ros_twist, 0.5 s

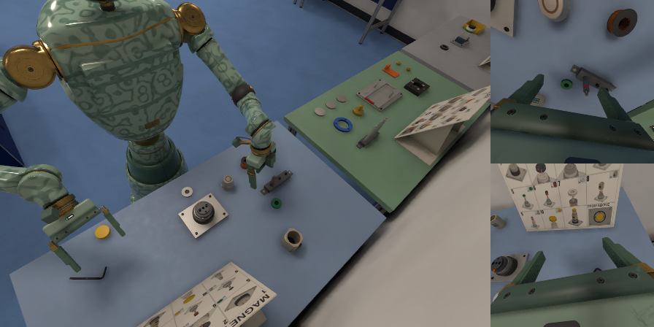R 516 -323 169, 81 12 -57, 15 -99 0, 110. L 570 199 111, 23 4 -97, -28 96 -2, 103. Base. Camera 846 -204 855, -38 42 -82, 63 77 10

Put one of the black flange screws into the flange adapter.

right_twist: {linear: {x: 0.000, y: 0.000, z: 0.000}, angular: {x: 0.00, y: 0.00, z: 0.00}}
right_gripper: {position: 0.110}
left_twist: {linear: {x: 0.033, y: 0.117, z: -0.031}, angular: {x: -0.30, y: 0.23, z: 1.67}}
left_gripper: {position: 0.109}
cmd_vel: {linear: {x: 0.000, y: 0.000}, angular: {z: 0.000}}
